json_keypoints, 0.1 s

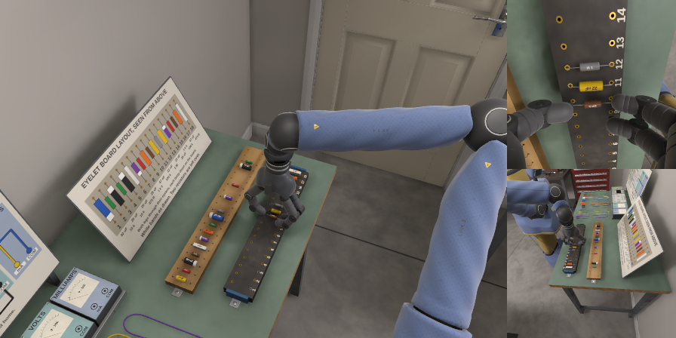R 509 -561 887, -3 20 -98, -100 9 5, 42, tips 0 -34 159, 15 33 160, -15 30 160. Base. Camera 232 147 1945, 28 -60 -75, -91 -42 0
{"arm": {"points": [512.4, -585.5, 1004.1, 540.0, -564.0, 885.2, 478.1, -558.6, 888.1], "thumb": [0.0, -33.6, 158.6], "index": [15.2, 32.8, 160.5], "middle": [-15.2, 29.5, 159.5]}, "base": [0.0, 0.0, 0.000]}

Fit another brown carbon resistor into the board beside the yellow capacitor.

{"arm": {"points": [512.2, -585.4, 999.9, 532.3, -563.2, 881.4, 485.3, -559.1, 883.6], "thumb": [0.0, -32.0, 157.8], "index": [15.2, 29.4, 159.7], "middle": [-15.2, 29.7, 159.5]}}
